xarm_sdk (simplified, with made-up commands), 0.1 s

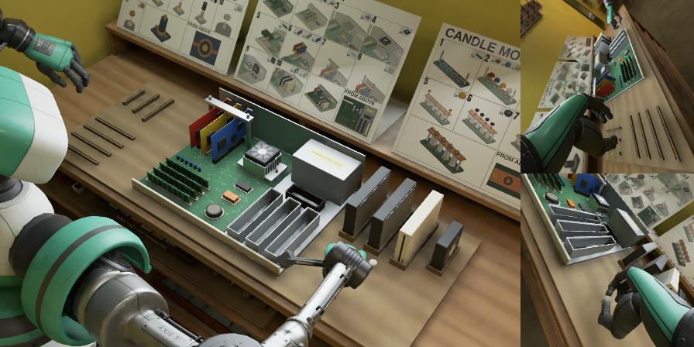R 429 -421 39, 0 0 -100, 86 50 0, 3, tips 18 33 106, 19 59 108, 6 44 67, -10 40 59, -21 40 54. L 427 308 205, 36 9 -93, -36 93 -5, 30, tips 14 -24 124, 24 -69 125, 7 -70 125, -10 -40 66, -21 -39 60. Base. Camera -251 -771 1026, 58 45 -68, 61 -79 0
right.set_servo_cartesian([429.1, -421.5, 38.6, 179.8, 0.1, 120.2])
right.set_gripper_position(28)
right.move_thumb(18.0, 33.1, 106.1)
right.move_index(18.9, 58.8, 107.9)
right.move_middle(6.4, 43.8, 67.1)
right.move_ring(-9.7, 40.3, 59.3)
right.move_little(-21.2, 39.7, 53.7)
left.set_servo_cartesian([427.1, 307.6, 204.8, -176.8, 21.7, -157.8])
left.set_gripper_position(267)
left.move_thumb(14.5, -24.4, 124.3)
left.move_index(23.9, -69.4, 125.1)
left.move_middle(6.6, -69.7, 125.2)
left.move_ring(-9.8, -40.2, 65.8)
left.move_little(-21.1, -38.9, 59.7)
base.move(0.0, 0.0, 0.0)

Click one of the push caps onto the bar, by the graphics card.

right.set_servo_cartesian([451.4, -375.1, 56.3, 179.8, 0.1, 120.2])
right.set_gripper_position(5)
right.move_thumb(18.0, 40.8, 102.5)
right.move_index(20.4, 49.0, 102.4)
right.move_middle(6.4, 43.8, 64.1)
right.move_ring(-9.7, 40.5, 57.9)
right.move_little(-21.2, 40.7, 51.7)
left.set_servo_cartesian([427.6, 307.6, 204.4, -176.8, 21.6, -157.8])
left.set_gripper_position(268)
left.move_thumb(14.6, -24.2, 124.3)
left.move_little(-20.9, -38.8, 59.7)
